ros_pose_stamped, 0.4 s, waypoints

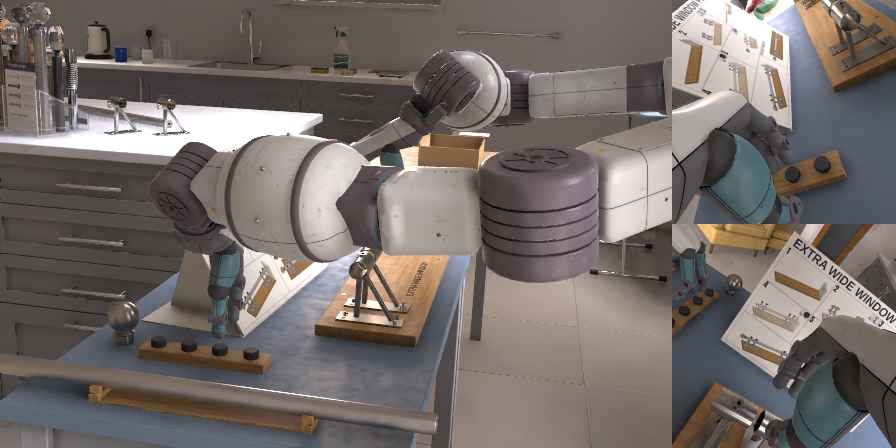R 687 18 184, -1 -1 -100, 100 0 -1, 36, tips 21 30 153, 34 86 155, 9 87 154. L 845 292 81, 0 0 -100, -22 98 0, 36, tips 21 -30 153, 34 -86 154, 9 -87 155. Base. Camera 423 1382 533, 22 -94 -26, -97 -24 3
right_pose: {position: {x: 0.6873, y: 0.0183, z: 0.1844}, orientation: {x: -0.706, y: -0.708, z: 0.005, w: 0.001}}
right_gripper: {position: 0.0362}
right_thumb: {thumb_x: 0.0213, thumb_y: 0.0299, thumb_z: 0.1530}
right_index: {index_x: 0.0338, index_y: 0.0863, index_z: 0.1547}
right_middle: {middle_x: 0.0090, middle_y: 0.0867, middle_z: 0.1543}
left_pose: {position: {x: 0.8449, y: 0.2923, z: 0.0807}, orientation: {x: -0.110, y: 0.994, z: -0.001, w: 0.002}}
left_gripper: {position: 0.0361}
left_thumb: {thumb_x: 0.0213, thumb_y: -0.0299, thumb_z: 0.1531}
left_index: {index_x: 0.0339, index_y: -0.0861, index_z: 0.1544}
left_middle: {middle_x: 0.0091, middle_y: -0.0867, middle_z: 0.1545}
base: {forward: 0.0000, left: 0.0000, turn_left: 0.000}

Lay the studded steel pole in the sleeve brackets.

right_pose: {position: {x: 0.6873, y: 0.0184, z: 0.1698}, orientation: {x: -0.706, y: -0.708, z: 0.004, w: 0.000}}
right_gripper: {position: 0.0354}
right_thumb: {thumb_x: 0.0214, thumb_y: 0.0300, thumb_z: 0.1530}
right_index: {index_x: 0.0338, index_y: 0.0866, index_z: 0.1547}
right_middle: {middle_x: 0.0090, middle_y: 0.0862, middle_z: 0.1543}
left_pose: {position: {x: 0.8310, y: 0.3941, z: 0.0560}, orientation: {x: -0.009, y: 1.000, z: 0.000, w: 0.000}}
left_gripper: {position: 0.0363}
left_thumb: {thumb_x: 0.0214, thumb_y: -0.0298, thumb_z: 0.1531}
left_middle: {middle_x: 0.0091, middle_y: -0.0872, middle_z: 0.1545}
base: {forward: 0.0000, left: -0.0001, turn_left: 0.000}
